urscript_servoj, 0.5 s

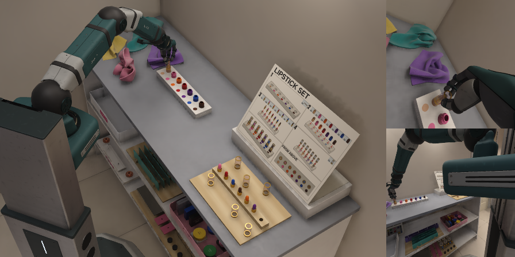R joints 6 70 64 7 0, 787 -63 93, 2 0 -100, 99 -11 2, 16, tips 15 30 124, 25 62 126, 6 60 125. Torso joints 779. Base. Camera -798 -753 1401, 66 24 -71, 35 -94 1
servoj([0.1070, 1.2282, 1.1216, 0.1224, 0.0018])
rq_move(212)
set_thumb([0.015, 0.030, 0.124])
set_index([0.025, 0.062, 0.126])
set_middle([0.006, 0.060, 0.125])
set_torso([0.779])
set_base([0.000, 0.000, 0.0000])

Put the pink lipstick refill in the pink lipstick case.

servoj([0.1383, 1.1204, 1.2725, 0.0798, -0.0026])
rq_move(189)
set_thumb([0.015, 0.027, 0.124])
set_index([0.025, 0.068, 0.126])
set_middle([0.006, 0.067, 0.125])
set_base([0.000, 0.000, -0.0001])
